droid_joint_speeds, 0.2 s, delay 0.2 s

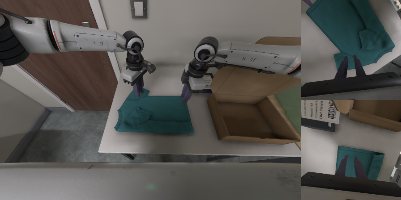R joints 91 41 -98 102 -90 83 -30, 458 -177 67, -1 0 -100, -100 -1 1, 26. L joints 101 16 -111 83 -76 74 -59, 496 60 69, -1 0 -100, -86 52 1, 24. Torso joints 334. Base. Head 0 54. Camera 143 0 493, 58 0 -81, 0 -100 0

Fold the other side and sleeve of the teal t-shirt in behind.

[-0.04, -0.11, 0.01, -0.30, 0.00, -0.02, -0.18, 0.80, -0.13, -0.18, 0.03, -0.52, 0.03, 0.06, -0.31, 0.79, 0.000, 0.000, 0.000, 0.00, 0.00, 0.00]
